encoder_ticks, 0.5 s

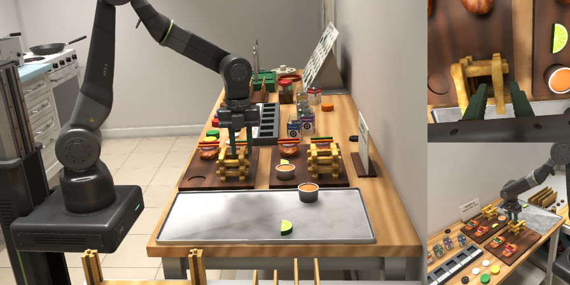R joints -21 29 95 0 56 -72, 490 99 96, 0 0 -100, 100 5 0, 33. Torso joints 441. Base. Camera 698 -1141 580, -21 92 -34, 98 19 -9
1804,2378,3127,2047,2688,1233,33,441,0,0,2048

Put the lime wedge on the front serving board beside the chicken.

1922,2381,3054,2047,2758,1120,33,441,0,0,2048
